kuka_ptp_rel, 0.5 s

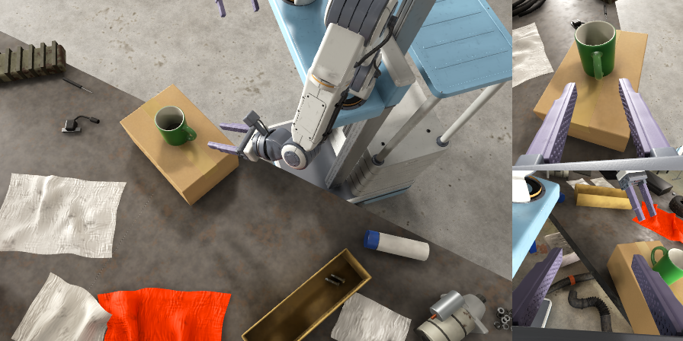R joints 23 0 144 56 81 22, 496 -60 363, 0 89 -45, 98 8 16, 80. L joints 43 21 140 82 60 22, 634 229 266, 62 -60 -51, -70 -72 0, 48. Torso joints 909. Camera 660 649 1066, -10 -35 -93, -96 29 0

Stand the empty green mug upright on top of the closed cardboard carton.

; hold
